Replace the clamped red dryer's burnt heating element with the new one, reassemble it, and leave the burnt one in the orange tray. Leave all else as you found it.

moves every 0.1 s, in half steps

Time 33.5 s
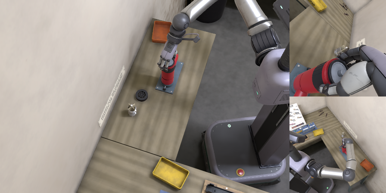C562 R518828467501600501452501413050t514508605i518570605m503571605r489566602e586777532

R503494505498370501500t499521497
R502494503498366501500e421502446
R500492504498364501500
R501492502500396500500
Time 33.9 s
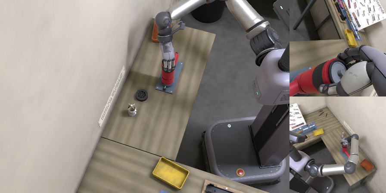C562 R518828468499600500527500404050t513508605i518570605m503571605r489566602e574778525

R502494499500440500500
hold
R502498499500494500500
hold
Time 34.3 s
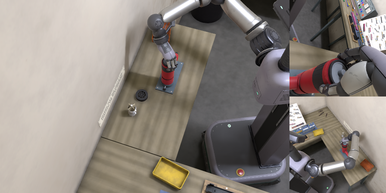C562 R518828468500600499551500414050t513508605i518570605m503571605r489566602e569778520

hold
hold
hold
R503492498
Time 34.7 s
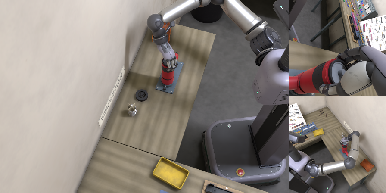C562 R518828468500600499551499414050t513508605i518570605m503571605r489566602e569778520

R503484498
R503468498500504500500
R501452497500510500500
R501430497500520500500
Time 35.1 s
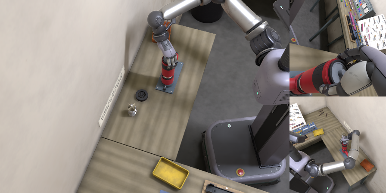C562 R518822468500600499549499413050t513508605i518570605m503571605r489566602e569776520

R502414499500530500500
R503398498500538500500
R502392499500542500500
R498402508500540500500e523476508
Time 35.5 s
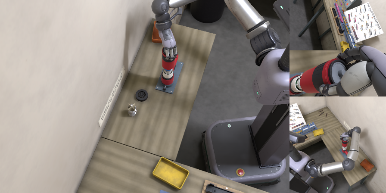C562 R518805468500600499528499404050t513508605i518570605m503571605r489566602e574771521

R488424523500536500500t498521497i498488499m501491498r502496500
R476462546500534500500
R465500564500536500500
R460538571500540500500
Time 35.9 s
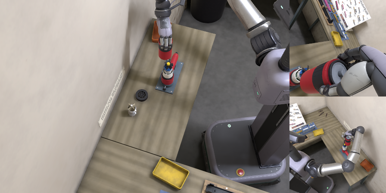C562 R514799476500600499507499400051t512507604i517569605m503571605r490566602e577770523

R460564571500544500500
R463584565501544502500t501522497i499489499m501492499
R467592558501544502500
R469596555501544502500
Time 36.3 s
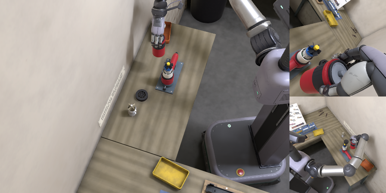C562 R507814488499600499480499402051t512507604i517569605m504571605r490566602e580776528

R472598551500546500500
R473598550500546500500
R473598550500544500500
R475588544501540502500
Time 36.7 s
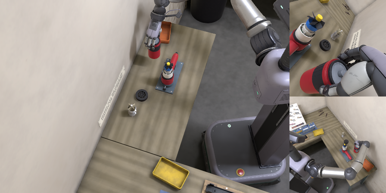C562 R502831497500600499454499411051t512507605i517569605m504571605r490566602e583782532

R478578538503534501500
R484558528501528502500
R489542520500520500500t502522497e503520505
R494522510500512500500
